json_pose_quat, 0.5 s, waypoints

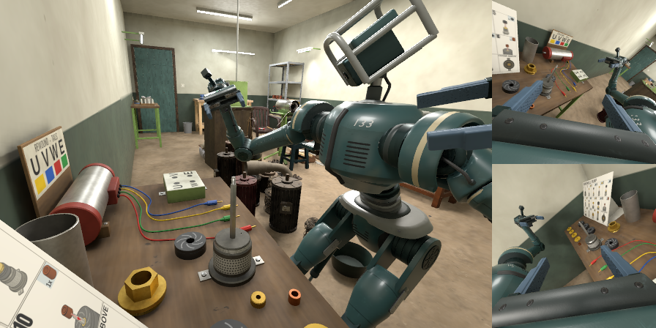R 404 -192 292, 16 95 -28, 89 -26 -36, 95. L 291 304 322, 55 -79 -27, -72 -62 33, 110. Base. Camera 630 485 348, -38 -87 -31, -92 39 3
{"right": {"position": [0.404, -0.192, 0.292], "rotation": [0.468, -0.699, -0.389, -0.375], "gripper": 0.095}, "left": {"position": [0.291, 0.304, 0.322], "rotation": [0.368, 0.760, -0.239, 0.479], "gripper": 0.110}, "base": [0.000, 0.000, 0.000]}

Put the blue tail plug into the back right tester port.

{"right": {"position": [0.441, -0.175, 0.247], "rotation": [0.368, -0.845, -0.293, -0.254], "gripper": 0.065}}
